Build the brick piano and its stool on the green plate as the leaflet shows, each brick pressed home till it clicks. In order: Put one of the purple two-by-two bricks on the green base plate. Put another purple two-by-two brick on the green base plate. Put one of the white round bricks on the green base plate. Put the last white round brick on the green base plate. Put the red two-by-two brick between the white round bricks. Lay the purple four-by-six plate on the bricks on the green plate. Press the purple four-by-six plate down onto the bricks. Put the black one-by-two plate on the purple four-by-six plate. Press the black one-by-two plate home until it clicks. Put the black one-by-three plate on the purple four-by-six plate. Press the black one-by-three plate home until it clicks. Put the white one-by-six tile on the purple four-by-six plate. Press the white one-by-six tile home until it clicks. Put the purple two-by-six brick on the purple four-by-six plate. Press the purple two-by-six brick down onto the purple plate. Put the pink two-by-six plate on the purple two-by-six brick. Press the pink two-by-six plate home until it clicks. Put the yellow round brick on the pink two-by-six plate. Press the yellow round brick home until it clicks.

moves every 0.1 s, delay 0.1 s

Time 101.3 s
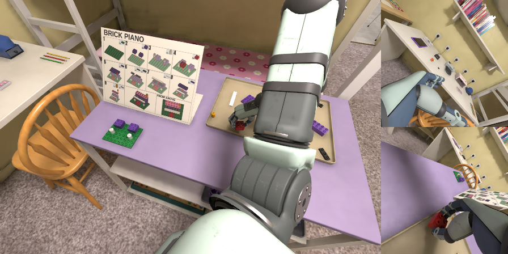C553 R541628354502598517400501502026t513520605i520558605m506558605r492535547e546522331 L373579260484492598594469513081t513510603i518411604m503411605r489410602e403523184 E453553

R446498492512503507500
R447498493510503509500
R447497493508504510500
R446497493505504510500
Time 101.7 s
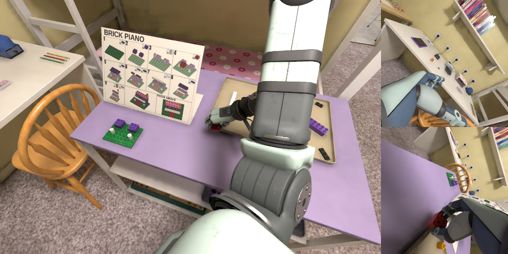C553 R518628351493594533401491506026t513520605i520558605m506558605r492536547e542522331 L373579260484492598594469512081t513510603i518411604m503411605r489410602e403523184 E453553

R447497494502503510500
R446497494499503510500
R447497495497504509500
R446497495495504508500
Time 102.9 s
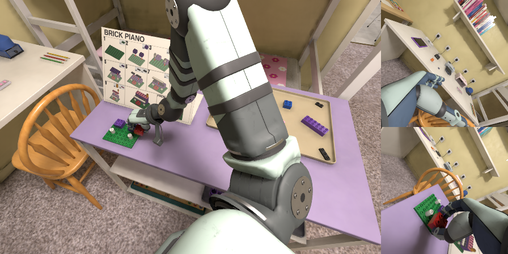C553 R451626345483598514406480526026t513520605i520558605m506558605r492536547e502519320 L373579260484492598594469513081t513510603i518411604m503411605r489410602e404523184 E453553

R456499498490503489500
R468503499492503492500
R481508499496502495500
R491510499
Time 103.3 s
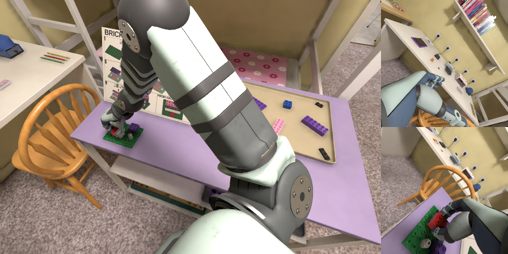C553 R432627343499600499405500532026t513520605i520558605m506558605r492536547e488522311 L373579260484492598594469512081t513510603i518411604m503411605r489410602e404523184 E453553

R497508500
R500504500
hold
hold
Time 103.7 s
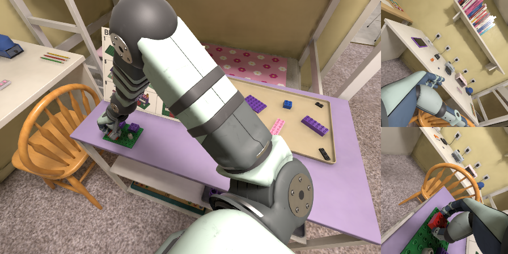C553 R430630343501600499405501533026t513520605i520558605m506558605r492536547e486524311 L373579260484492598594469512081t513510603i518411604m503411605r489410602e404523184 E453553

R501500500
hold
R502501500499500501500
R504504501498499502500
R504508501
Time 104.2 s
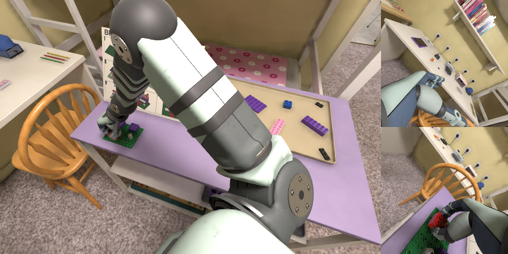C553 R430630343500600499405500533026t513520605i520558605m506558605r492536547e486525311 L373579260484492598594469512081t513510603i518411604m503411605r489410602e404523184 E453553

R503513501
R501512500
hold
R501500500
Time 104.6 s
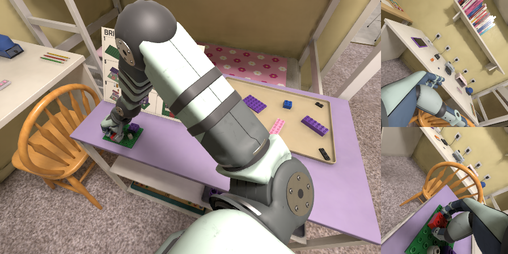C553 R431635343499600497405500532026t513520605i520558605m506558605r492536547e486528314 L373579260484492598594469512081t513510603i518411604m503411605r489410602e404523184 E453553

hold
hold
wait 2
R502500501
hold
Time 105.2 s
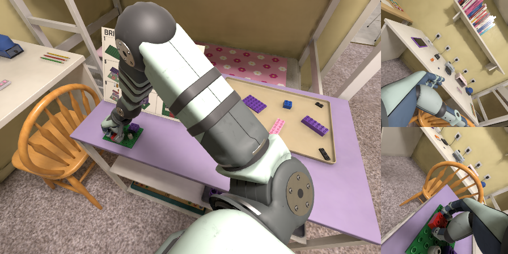C553 R431635343499600498405500532026t513520605i520558605m506558605r492536547e486528315 L373579260484492598594469512081t513510603i518411604m503411605r489410602e404523184 E453553

hold
R501499500499500500500
hold
hold
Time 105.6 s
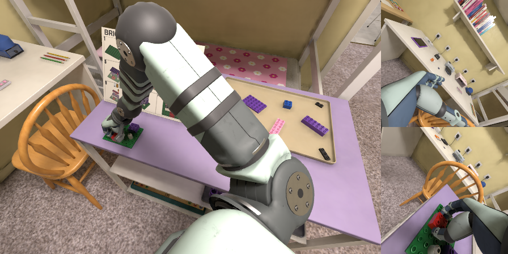C553 R431635343499600497405500532026t513520605i520558605m506558605r492536547e486528315 L373579260484492598594469512081t513510603i518411604m503411605r489410602e404523184 E453553

hold
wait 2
R500501499501500500500
R500502498
R500502498
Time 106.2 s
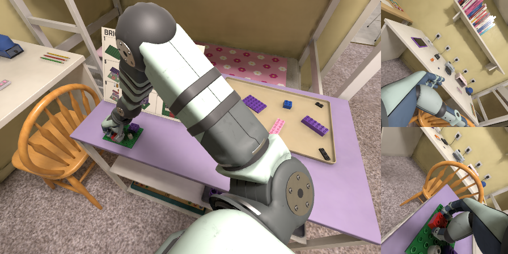C553 R431636343499600498405500532026t513520605i520558605m506558605r492536547e486528315 L373579260484492598594469512081t513510603i518411604m503411605r489410602e404523184 E453553

R501502500
R501502500
R501502500
R501504500
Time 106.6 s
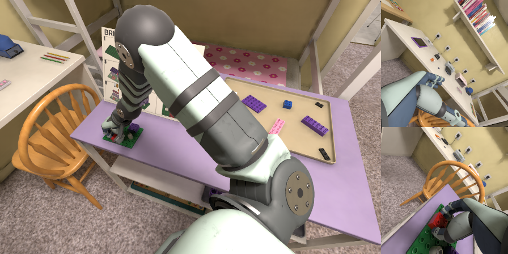C553 R431636343499600498405500532026t513520605i520558605m506558605r492536547e485529315 L373579260484492598594469512081t513510603i518411604m503411605r489410602e404523184 E453553

R501507500
R501510500
R501512500
R501510500
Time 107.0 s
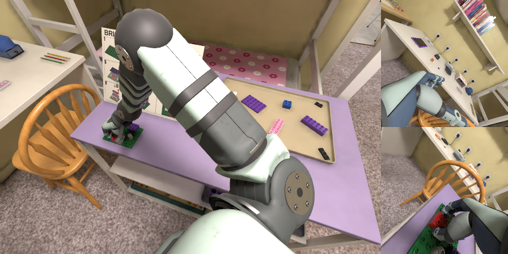C553 R430638344498600498405499532026t513519605i520557605m506557605r492536547e484531316 L373579260484492598594469512081t513510603i518411604m503411605r489410602e403523184 E453553

R502509500
R502506500
R502502500
R502502500
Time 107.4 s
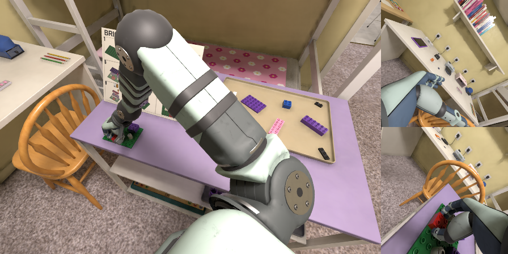C553 R430638344499600498405500532026t513519605i520557605m506557605r492536547e484530316 L373580260484492598594469512081t513510603i518411604m503411605r489410602e403523185 E453553

hold
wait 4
R502501500t501512497i499495498m500495498
R502500500t500499500i500499500m500499500
Ri500501500m500501500
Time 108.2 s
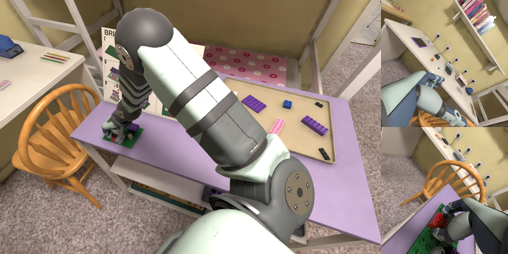C553 R431637343499600498405500532027t513519605i520558605m506558605r492536547e485530315 L373579260484492598594469512081t513510603i518411604m503411605r489410602e404523184 E453553

R502499500
R502496499t500500499i500501500m500501500
R502491499t500499500i500501500m500501500
R501484499502500500500t500496500i500505500m500505500
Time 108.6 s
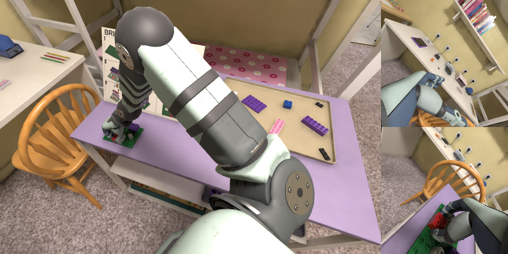C553 R431637343499600497405500532031t513516604i520560605m506560605r492536547e486529315 L373579260484492598594469512081t513510603i518411604m503411605r489410602e404523184 E453553

R500480499503501499500t500494500i500507500m500507500r500499504
R500486500t500496500r500498505
R501494500r500498506
Rr500499505
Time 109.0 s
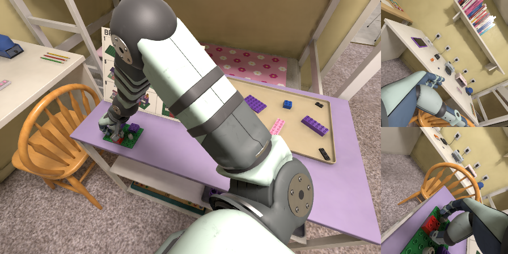C553 R431631343500600500405500533042t513512604i520566605m506566605r492534551e486525312 L373579260484492598594469512081t513510603i518411604m503411605r489410602e404523184 E453553

Rr500500504
hold
Rt500498501i499503501m499496499
Rt500491501i497511501m498485490
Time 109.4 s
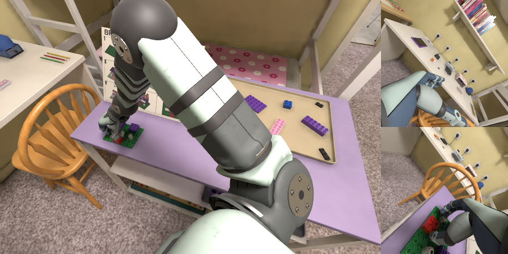C553 R431631343500600500405500533043t513511604i520567605m506567605r492534555e486525311 L373579260484492598594469512081t513510603i518411604m503411605r489410602e404523184 E453553

Rt500484500i495518500m499474476
Rt500482498i495518498m500475464
Rt500486498i495511497m501487470
Ri497505498m501495482
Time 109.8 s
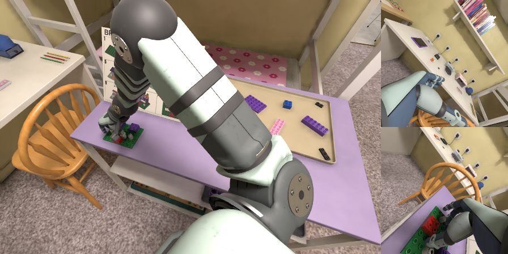C553 R431631343500600500405500533053t513497605i516584606m504541582r492534555e486525311 L373579260484492598594469512081t513510603i518411604m503411605r489410602e404523184 E453553

Rm500499493
Rm500499497
R501498500t500501501i499498501m500500498
R501489500t500505501i500494500
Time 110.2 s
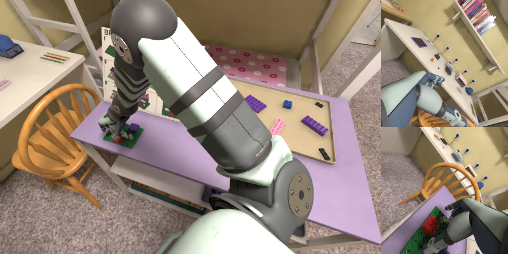C553 R431631343500600500405500533060t513490603i513587604m505537563r492534555e486524311 L373579260484492598594469512081t513510603i518411604m503411605r489410602e404523184 E453553

R502478499500502501500t500508501i500491496
R503464499500505501500t500510497i500490491
R507454499499508500500t500510494i500490488
R515451501499511500500i500491490
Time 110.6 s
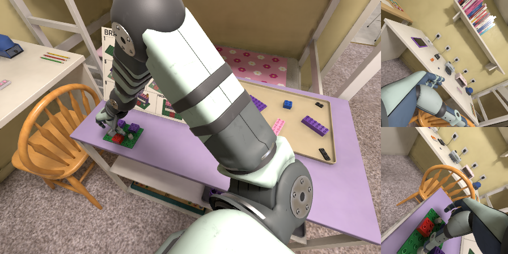C553 R431622343499600500407499536048t512496604i513576601m505537563r492534555e490519308 L373579260484492598594469512081t513510603i518411604m503411605r489410602e404523183 E453553

R526456501499513501500i500496494
R541473503500514501500t501498492i500497498
R552488504499515500500t499500488
R557498505499517500500i500499500
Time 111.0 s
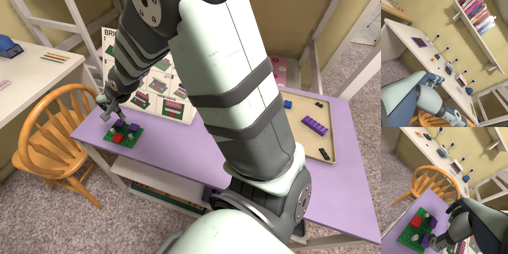C553 R444605344499600500416499554035t513505599i513568591m505537563r492534555e503505298 L373579260484492598594469512081t513510603i518411604m503411605r489410602e404523184 E453553

R557500505499518500500t500504494
R557500506499518500500t500504496
R557500506499519500500t500502499i500499500
R555501507499519500500t500505500i501495499m500500499r500500499
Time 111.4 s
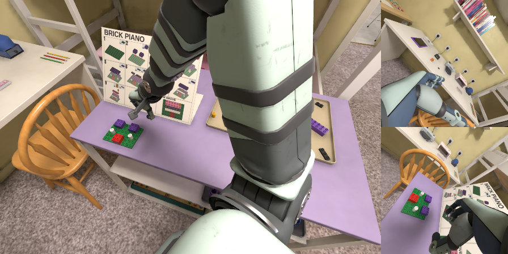C553 R468604347498600499433500574030t513509591i513567591m505537563r492534555e513500295 L373579260485492598594469512081t513510603i518411604m503411605r489410602e404523184 E453553

R553501508499519500500t500502500i500501500m501500500r500500501
R552501509498520500500i500502500m501500500e512496497
R552500510498520500500m500500501r500500501e500498494
R550500512499519500500i500501500e487501493
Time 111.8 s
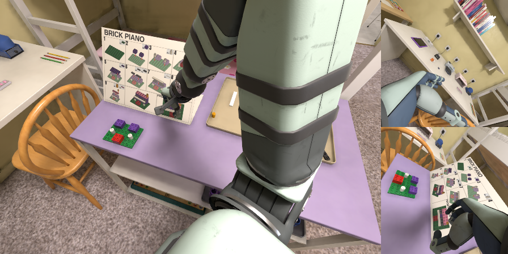C553 R489605350497600497457501590028t513512591i513567591m506537562r492534556e518498293 L373579260485492598594469512081t513510603i518411604m503411605r489410602e403523184 E453553

R548500513499519500500m499500500e480504497
R548500515498520500500e477507503
R548500517498520500500e477510510
R548501519499519500500e480512516
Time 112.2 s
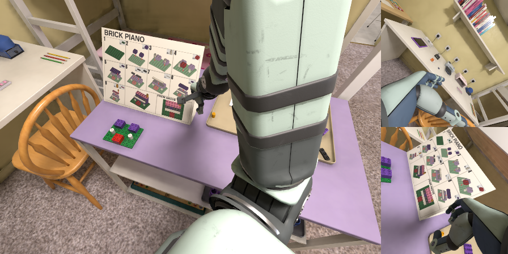C553 R510605356496600496484503599028t513512591i513568591m505537563r492534556e510501294 L373580260484492598594469512081t513510603i518411604m503411605r489410602e403523184 E453553

R547500520499519500500e492510520
R548500521498520499500
R547500523498520499500
R546501525499519500500
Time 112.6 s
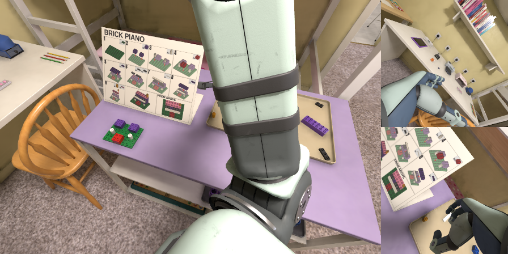C553 R529604365495600495512505599028t513512591i513568591m505537562r492534556e511504302 L373579260484492598594469512081t513510603i518411604m503411605r489410602e404523184 E453553

R547500527499519500500
R548500528499519499500
R547500529498519499500
R548500530498519500500
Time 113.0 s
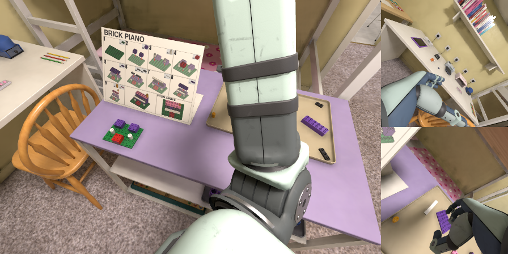C553 R546604375494600495536507593028t513512591i513568591m505537562r492534556e516506311 L373579260485492598594469512081t513510603i518411604m503411605r489410602e403523184 E453553

R547501530499518500500
R545507530499517499500
R542516527499516499500
R530533519499514499500
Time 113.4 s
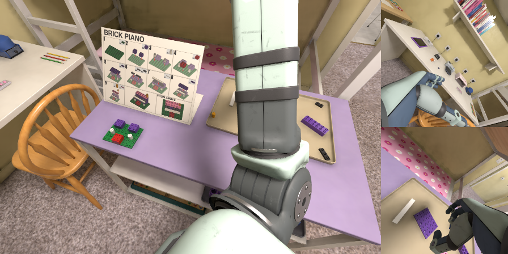C553 R567607390493600494561509579028t513512591i513568591m505537562r492534556e527516326 L373579260485492598594469512081t513510603i518411604m503411605r489410602e403523184 E453553

R516546510499512499500
R506548504499510499500
R502542501500508500500
R501532499501505500500
